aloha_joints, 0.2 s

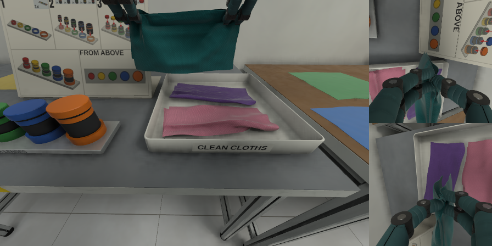R joints 100 54 -64 113 72 -92 -101, 517 -91 210, 43 1 -90, -90 -1 -43, 0, tips 0 10 140, 12 24 145, -12 23 145. L joints 96 54 -59 118 -110 96 83, 496 100 202, 43 0 -90, 90 1 43, 0, tips 0 12 144, 12 -2 145, -12 -1 145. Torso joints 446. Base. Head 0 40. Camera 189 0 196, 77 0 -64, 0 -100 0
[1.668, 0.945, -1.028, 2.068, -1.917, 1.684, 1.440, 0.00, 0.000, 0.012, 0.144, 0.012, -0.002, 0.145, -0.012, -0.001, 0.145, 1.753, 0.941, -1.110, 1.977, 1.260, -1.609, -1.758, 0.00, 0.000, 0.010, 0.140, 0.012, 0.024, 0.145, -0.012, 0.023, 0.145, 0.446, 0.000, 0.000, 0.000, 0.001, 0.699]

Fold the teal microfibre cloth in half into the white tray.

[1.667, 0.948, -1.027, 2.071, -1.917, 1.683, 1.440, 0.00, 0.000, 0.001, 0.139, 0.012, 0.005, 0.142, -0.012, 0.007, 0.141, 1.755, 0.939, -1.110, 1.978, 1.260, -1.610, -1.756, 0.00, 0.000, 0.012, 0.139, 0.012, 0.022, 0.144, -0.012, 0.021, 0.145, 0.446, -0.001, -0.017, 0.002, 0.001, 0.699]
